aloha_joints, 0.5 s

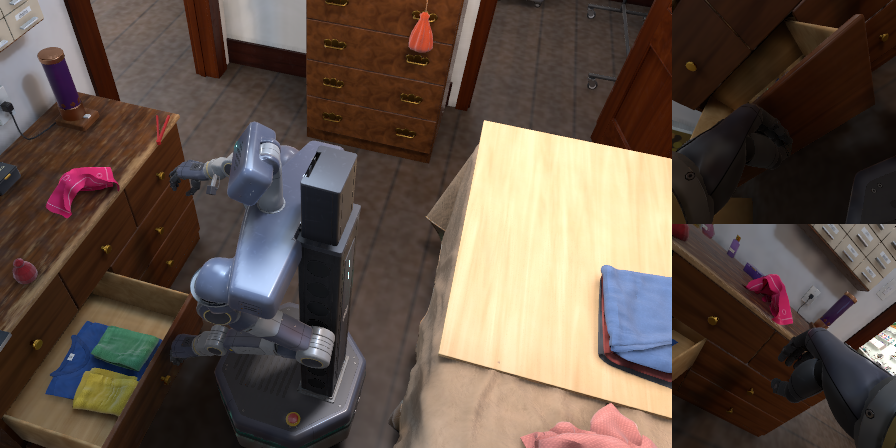R joints -2 14 19 135 17 -89 -15, 452 -230 443, 42 4 -91, 90 8 42, 29, tips 15 25 124, 21 69 125, 4 69 125, -13 69 122, -28 71 110. L joints 15 -45 -12 112 -5 -23 -6, 283 159 131, 13 0 -99, -99 -1 -13, 0, tips 15 -44 122, 21 -54 125, 4 -53 124, -12 -57 121, -28 -59 110. Torso joints 293. Base. Camera -373 860 1749, 18 -64 -75, -95 -30 4
[0.256, -0.791, -0.205, 1.954, -0.079, -0.403, -0.102, 0.00, 0.015, -0.044, 0.122, 0.021, -0.054, 0.125, 0.004, -0.053, 0.124, -0.012, -0.057, 0.121, -0.028, -0.059, 0.110, -0.040, 0.238, 0.340, 2.356, 0.296, -1.550, -0.265, 0.30, 0.015, 0.025, 0.124, 0.021, 0.069, 0.125, 0.004, 0.069, 0.125, -0.013, 0.069, 0.122, -0.028, 0.071, 0.110, 0.293, 0.000, 0.000, 0.000]

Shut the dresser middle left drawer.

[0.260, -0.775, -0.208, 1.930, -0.082, -0.385, -0.102, 0.03, 0.015, -0.038, 0.124, 0.021, -0.056, 0.125, 0.004, -0.056, 0.125, -0.012, -0.057, 0.122, -0.028, -0.059, 0.110, -0.040, 0.238, 0.340, 2.356, 0.296, -1.550, -0.265, 0.30, 0.015, 0.025, 0.124, 0.021, 0.068, 0.125, 0.004, 0.069, 0.125, -0.013, 0.069, 0.122, -0.028, 0.071, 0.110, 0.293, 0.000, 0.000, 0.000]
